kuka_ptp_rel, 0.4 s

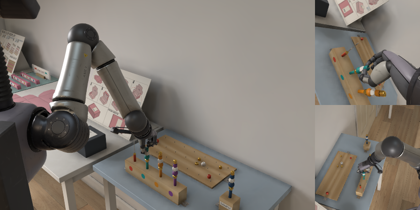R joints 139 -6 -40 142 -46 48 41, 358 -313 123, 2 -1 -100, 97 -23 2, 4, tips 14 25 91, 15 48 92, 5 36 60, -8 34 53. Torso joints 786. Base. Camera -625 -527 764, 90 16 -41, 17 -99 -1

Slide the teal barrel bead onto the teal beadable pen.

PTP_REL {A1 -0.24, A2 -0.50, A3 -0.17, A4 -0.04, A5 -0.22, A6 0.24, A7 0.65}
GRIP(6.7)
SET_thumb({thumb_x -0.1, thumb_y -4.3, thumb_z 0.6})
SET_index({index_x 0.1, index_y 3.1, index_z 0.9})
SET_middle({middle_x 0.1, middle_y 0.1, middle_z 0.5})
SET_ring({ring_x 0.0, ring_y 0.0, ring_z 0.9})
